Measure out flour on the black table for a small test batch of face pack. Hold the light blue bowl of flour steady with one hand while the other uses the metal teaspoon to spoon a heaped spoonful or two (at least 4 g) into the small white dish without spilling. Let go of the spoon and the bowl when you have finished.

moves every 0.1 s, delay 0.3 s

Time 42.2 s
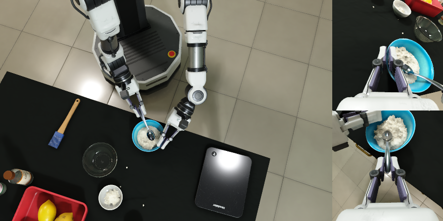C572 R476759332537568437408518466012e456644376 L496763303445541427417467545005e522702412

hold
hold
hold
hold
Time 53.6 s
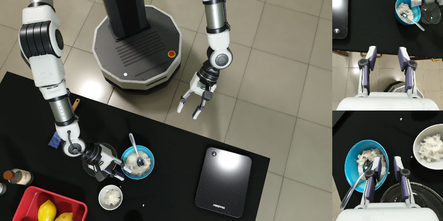C572 R462762277562570466429533437026e417671355 L518738326459569441409473531045e525646413

R480451515
R480449516500499500500
R483455514
R488467511500499500500
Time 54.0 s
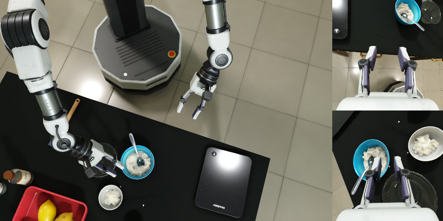C572 R456751280562571466428532438027e411657356 L518739326459569441409472531045e525646413

R494482506
hold
hold
R501499502
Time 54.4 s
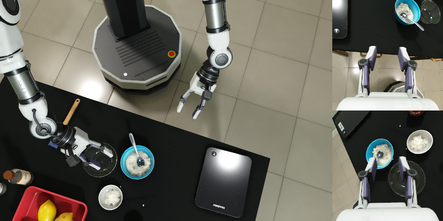C572 R448733285562571466429532438045e400641361 L518738326459569441409473531045e525646413

hold
hold
hold
hold
